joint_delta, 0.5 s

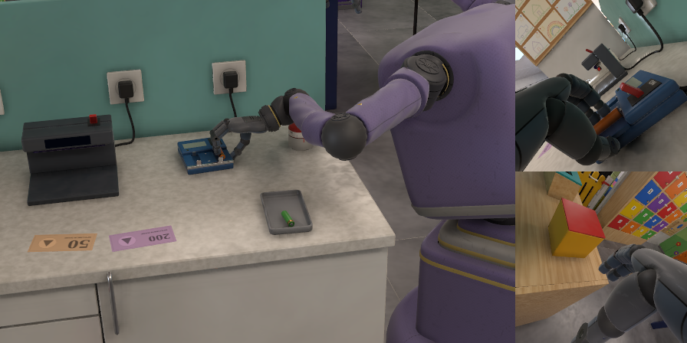R joints 141 7 -74 99 -92 106 -89, 479 31 263, 0 0 -100, 100 0 0, 83, tips 17 -11 104, 26 92 107, 7 92 107. L joints -48 87 55 135 14 -90 98, 512 513 33, 33 38 -87, -56 -66 -50, 26, tips 17 -18 106, 26 -59 106, 7 -59 106. Torso joints 122. Camera -618 1952 915, 52 -72 -46, -82 -57 -3

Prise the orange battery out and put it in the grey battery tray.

R500499500499500500499500 L499501498497501503502482t501491497i500506498m500502500
